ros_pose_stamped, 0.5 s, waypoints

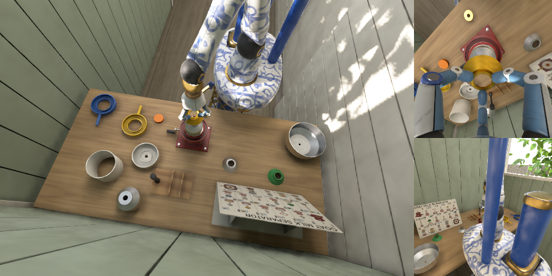R 344 -183 249, 0 1 -100, 92 40 0, 36, tips 0 -27 133, 22 13 132, -23 12 132. Base. Camera 735 -108 942, -39 0 -92, -16 99 6
pose: {position: {x: 0.3437, y: -0.1831, z: 0.2490}, orientation: {x: -0.550, y: -0.835, z: -0.002, w: 0.002}}
gripper: {position: 0.0361}
thumb: {thumb_x: 0.0000, thumb_y: -0.0268, thumb_z: 0.1328}
index: {index_x: 0.0216, index_y: 0.0130, index_z: 0.1319}
middle: {middle_x: -0.0229, middle_y: 0.0124, middle_z: 0.1323}
base: {forward: 0.0000, left: 0.0000, turn_left: 0.000}

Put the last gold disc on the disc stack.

pose: {position: {x: 0.3427, y: -0.1806, z: 0.2064}, orientation: {x: -0.550, y: -0.835, z: -0.002, w: 0.002}}
gripper: {position: 0.0212}
thumb: {thumb_x: 0.0000, thumb_y: -0.0191, thumb_z: 0.1292}
index: {index_x: 0.0111, index_y: 0.0079, index_z: 0.1260}
middle: {middle_x: -0.0137, middle_y: 0.0052, middle_z: 0.1262}
base: {forward: 0.0001, left: 0.0002, turn_left: 0.000}
